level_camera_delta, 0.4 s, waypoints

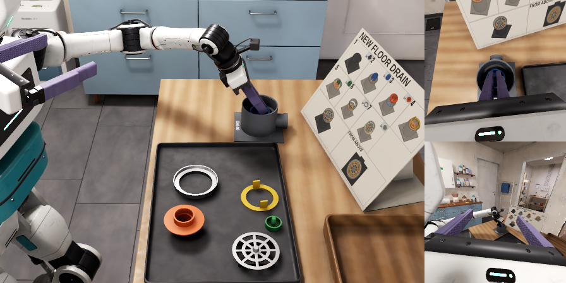R -269 495 860, 62 7 78, 77 7 -63, 128. L 146 867 1219, 53 85 4, 8 0 -100, 9. Camera 939, 0 63 78, 100 -1 0

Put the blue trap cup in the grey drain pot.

R500500500 L500520500500500500492
